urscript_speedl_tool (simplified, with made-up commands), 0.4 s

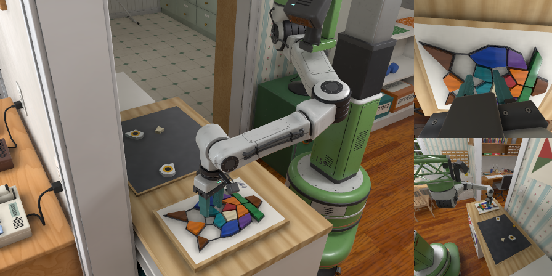R 31 770 813, 0 100 0, 68 0 73, 42. Base. Camera 818, 1 55 84, 100 -3 0

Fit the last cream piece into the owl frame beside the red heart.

speedl(in_tool([0.124, 0.054, -0.051, 0.00, 0.00, -0.04]), a=5)
rq_move(140)
set_base([0.000, 0.000, 0.000])
